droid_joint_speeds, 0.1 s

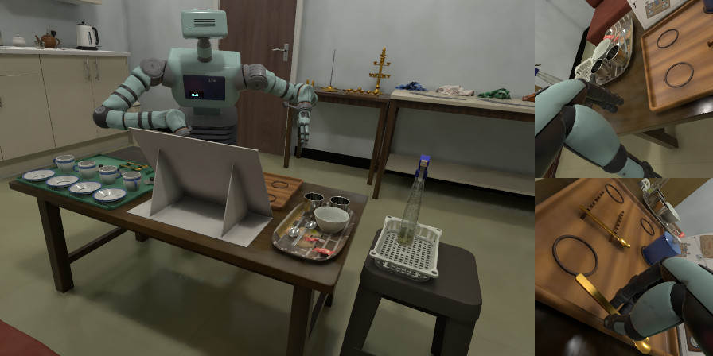R joints 66 47 -61 126 49 -77 63, 478 -20 49, 3 3 -100, 67 74 4, 6, tips 13 27 104, 18 46 105, 3 46 105. L joints -9 63 41 135 85 -83 48, 450 420 165, 0 0 -100, -100 0 0, 81, tips 13 11 103, 18 -89 104, 3 -89 105. Torso joints 17. Base. Camera 1774 108 497, -92 12 -36, 11 99 6

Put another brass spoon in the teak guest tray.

[0.14, -0.20, -0.04, -0.20, 0.09, -0.02, -0.08, 1.00, 0.000, 0.000, 0.000, 0.000, 0.000, 0.000, 0.000, 0.000, 0.000, 0.00, 0.00, 0.00, 0.00, 0.00, 0.00, 0.00, 0.00, 0.000, 0.000, 0.000, 0.000, 0.000, 0.000, 0.000, 0.000, 0.000, 0.000, 0.000, 0.000, 0.00]
